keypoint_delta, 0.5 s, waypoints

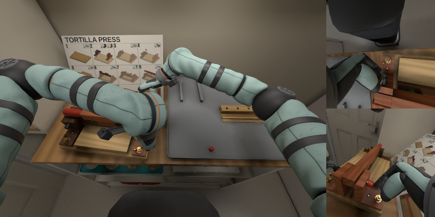R -70 390 316, -15 88 -44, -97 -3 26, 0, tips 17 36 68, 15 37 103, 5 37 63. L -80 388 188, -46 68 57, -51 -73 46, 0, tips 17 -37 68, 15 -38 104, 5 -37 62. Base. Camera 505, 0 79 61, 100 0 0

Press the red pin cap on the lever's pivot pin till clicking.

R502502498500500500500500500t501501500i500501501m500499500 L501500503498500498498500498t500500500i501499500m500500500 B500500500
